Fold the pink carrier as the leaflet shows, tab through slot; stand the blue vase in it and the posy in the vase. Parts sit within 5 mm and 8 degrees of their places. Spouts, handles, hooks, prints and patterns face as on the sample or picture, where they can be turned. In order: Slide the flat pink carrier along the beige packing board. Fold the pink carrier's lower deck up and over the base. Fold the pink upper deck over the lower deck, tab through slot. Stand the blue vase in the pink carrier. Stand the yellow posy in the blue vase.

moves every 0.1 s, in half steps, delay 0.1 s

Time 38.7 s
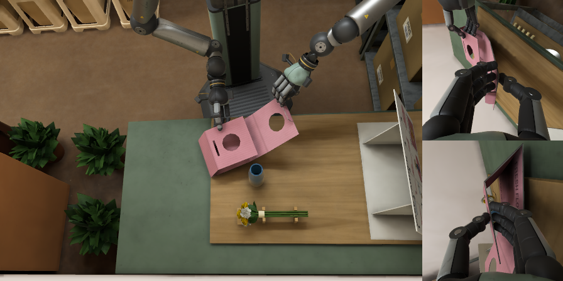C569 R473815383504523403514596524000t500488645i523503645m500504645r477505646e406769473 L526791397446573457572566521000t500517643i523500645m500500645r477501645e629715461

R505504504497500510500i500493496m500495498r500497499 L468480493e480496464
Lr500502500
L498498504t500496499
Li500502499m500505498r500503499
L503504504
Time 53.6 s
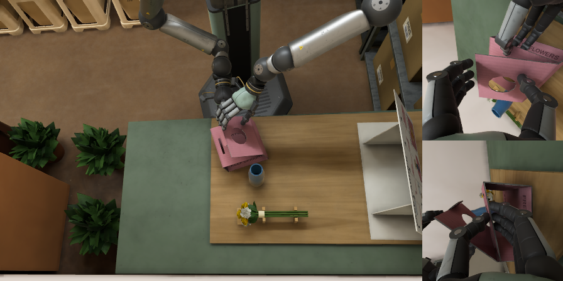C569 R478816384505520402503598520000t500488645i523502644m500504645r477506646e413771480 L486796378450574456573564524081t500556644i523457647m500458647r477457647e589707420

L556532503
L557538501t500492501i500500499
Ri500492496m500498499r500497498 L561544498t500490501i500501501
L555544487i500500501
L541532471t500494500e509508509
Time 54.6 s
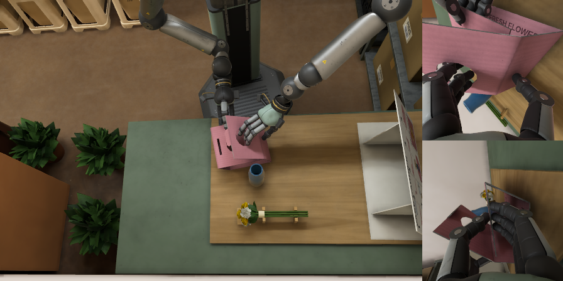C569 R478816384505519402503598519000t500487646i523503644m500504645r477504645e413771480 L505811369448574457573565522070t500546645i523444647m500458647r477452647e599712427

L504510495t500491499i500506500
Lt500491499i500506500r500514500
Lt500491499i500506500m500505499r500518500
hold
L504504495505500503500t500492500m500505500
L504502497509506509500t500494500i500502500m500504500r500517500
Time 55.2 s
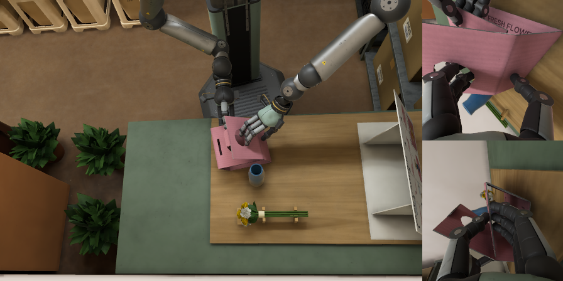C569 R478816384505519402503598520000t500487646i523503644m500504645r477504645e413771480 L505812369448574457574564521062t500542644i523450647m500462646r477449646e598713427

Rt500510496m500497499r500498500 L504500500511512514500t500496500m500503500r500516500
L503500504512516517500t500497500i500499500r500514500
L502500505510516516500t500498500i500498500m500502500
R497498505 L501502503511516514500t500499500r500512500
L500502500511514514500i500498500m500501500
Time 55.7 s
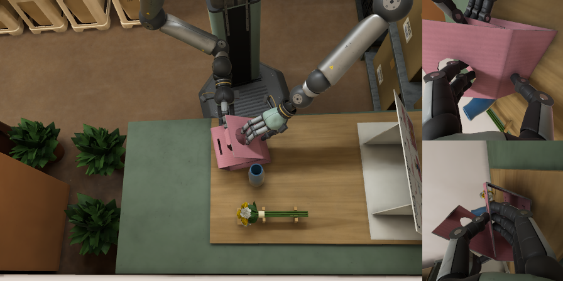C569 R478816384505520402503598520000t500487646i523503644m500504645r477504646e413771480 L506811369436570470569570516064t500543645i523451647m500462647r477452646e600713428

R498498504 L498504499509514513500
R498496504 L496506498506512512500t500497500i500501500m500502500
L496506500505508509500t500496500r500511500
L495510502504504506500t500495500m500503499r500512500
L492514503502502505500
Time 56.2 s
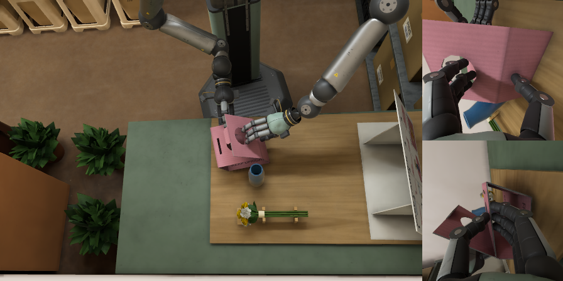C569 R478815384505520402503598520000t500487646i523503644m500504646r477504646e412771480 L505811369426564482563576511065t500544644i523449647m500462647r477453646e598715427

L490516502502500505500
L488516503502500505500
Rt500510496r500494497 L489516504
Lm500505500
Lt500498501r500513500
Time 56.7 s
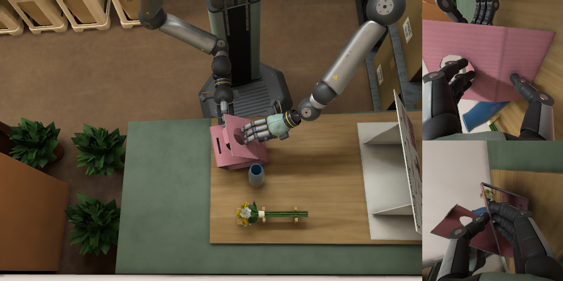C569 R478815384505519402502598520000t500487646i523502644m500504646r477506647e412771480 L504813369424563484562578511064t500542644i523448647m500460647r477451646e596717427

hold
Li500502500m500505500
L496510505
L499504502
R503496504 L504498502500500504500
L507492503501500503500e504494500
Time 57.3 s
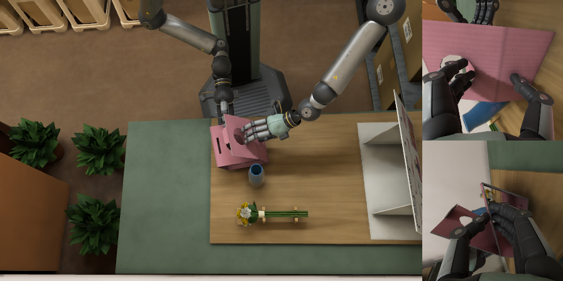C569 R478815384505520402502598520000t500487646i523501644m500504646r477506646e412771480 L504812369424563484562578510064t500542644i523449647m500460647r477452647e596717427

L510488503t500497500
L512486503
Rr500497499 L513484504t500498500m500496500r500504500
L513486504t500501500r500502500
L513490504t500504500i500507500m500493500r500499500
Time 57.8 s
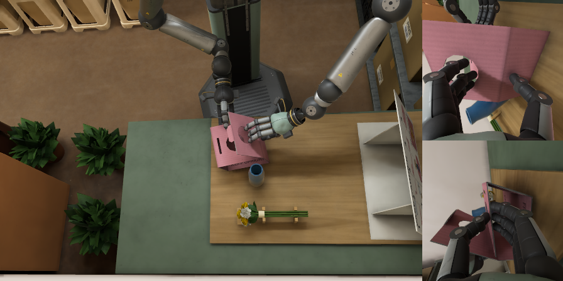C569 R478815384505519402503598520000t500487646i523503644m500504646r477504646e412771480 L508809369423562484561579510061t500541645i523450647m500462647r477457647e599714428

L513492504
Lr500501500
Li500505500m500499500
L499498502r500502500
L502500501i500505500
L504500500i500505500
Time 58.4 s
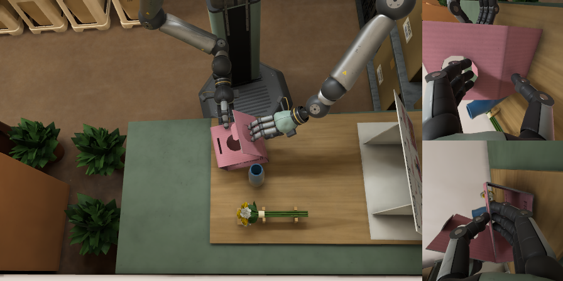C569 R478815384505520402503598520000t500487646i523503644m500504646r477504646e412771480 L510808370423562484561579511070t500544645i523455647m500457647r477456647e602713429

L504502500500500500500r500502500
Li500505500
L502500501500500500500i500506500
Lr500503499
Li500506499
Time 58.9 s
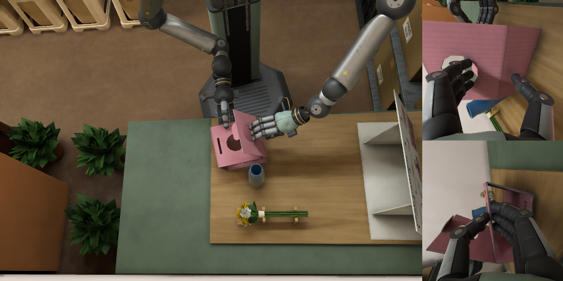C569 R478815384505520402503598520000t500487646i523503644m500504646r477504646e412771480 L511808370422561485560579510070t500544645i523456647m500457647r477456647e602713429

L505502503r500503500
L518500504
L528500507501498498500
L534500508r500504500
L533500509r500505500
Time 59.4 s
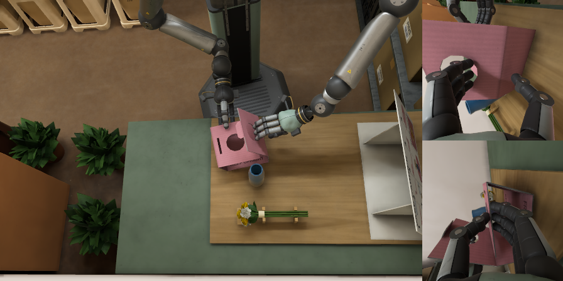C569 R478815384505519402503598520000t500487646i523503644m500504646r477504646e412771480 L514807370423561484560579511070t500544645i523458646m500457647r477455646e604712431

L532500511500498500500i500503500
R501500503 L530504512r500506500
R509500504 L528510511i500503501
R516500508 L522520510r500507500
R522502510 L514530509i500503501
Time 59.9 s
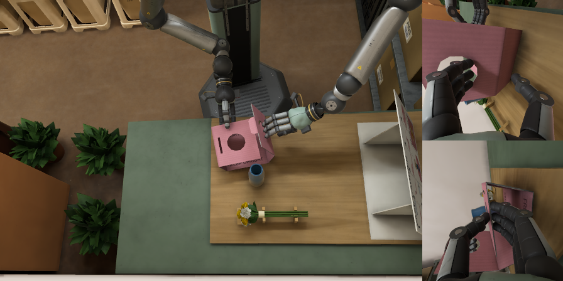C569 R479815385505519402503598520000t500487646i523503644m500504646r477504646e413771480 L522807372422560483560580510070t500544645i523457646m500457647r477454647e609712434

R523502511 L507534508r500509500
R520502510 L502536505
R512502508 L500536504i500501500
L499534502r500507499e481516493
L499528502i500499500e482514491
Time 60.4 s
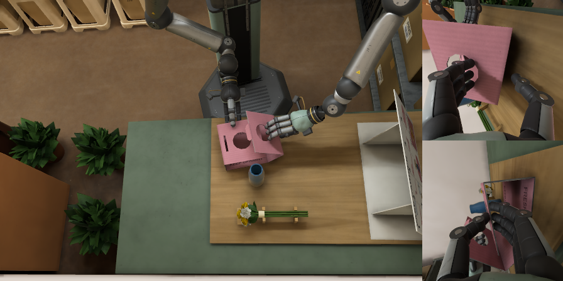C569 R484816386505519402503598520000t500487646i523502644m500504646r477505646e418773481 L524816373422561484560579511070t500544645i523460647m500457647r477458647e608717435

Li500498500e492508498
L499504502i500497501
Li500496501
L499502502501498498500r500504500
L493500501502498496500i500495501
